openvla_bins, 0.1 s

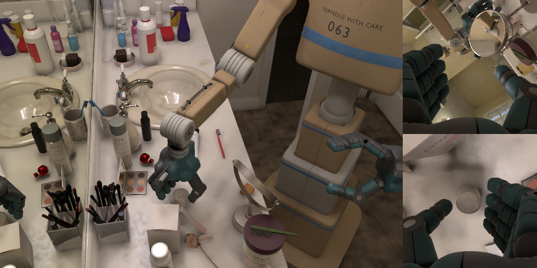R -67 176 1215, -1 72 70, -86 -37 36, 61, tips 0 -46 180, 43 40 184, 14 40 184, -14 40 184, -43 40 184. L 351 84 1000, -98 -3 18, -1 99 12, 90, tips 0 60 180, 43 -56 184, 14 -56 184, -14 -56 184, -43 -56 184. Camera 1039, 1 -72 -70

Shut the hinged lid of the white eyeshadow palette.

123 119 121 128 128 136 95 128 129 128 128 128 128 128 128 128 128 128 128 128 128 128 128 128 128 128 128 128 147 128 128 128 128 128 128 128 128 128 128 128 128 128 128 128
